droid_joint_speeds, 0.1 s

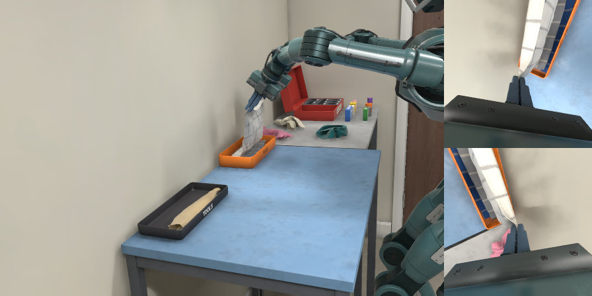R joints 100 36 -99 82 -109 64 -39, 657 -198 219, 59 0 -81, 81 1 59, 2. L joints 106 11 -107 76 73 -65 -19, 636 21 216, 60 0 -80, -80 0 -60, 2. Torso joints 373. Base. Camera 124 1398 499, 40 -87 -28, -92 -40 -7

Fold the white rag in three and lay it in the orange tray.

[-0.08, 0.04, -0.04, 0.10, -0.11, -0.07, 0.11, 1.00, -0.08, 0.04, -0.01, 0.07, -0.05, 0.04, 0.07, 1.00, 0.000, 0.000, 0.000, 0.00]
